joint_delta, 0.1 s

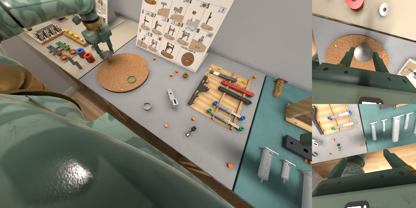R joints 126 58 -75 134 -106 132 -146, 347 -222 256, 0 0 -100, 0 -100 0, 110. L joints 95 89 -84 101 122 -105 -45, 434 523 71, 0 1 -100, 100 0 0, 55. Torso joints 203. Base. Head 34 63. Camera 180 36 435, 37 26 -89, 57 -82 0

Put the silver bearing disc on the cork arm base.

L495512499500494511482495 B500500500 E499500
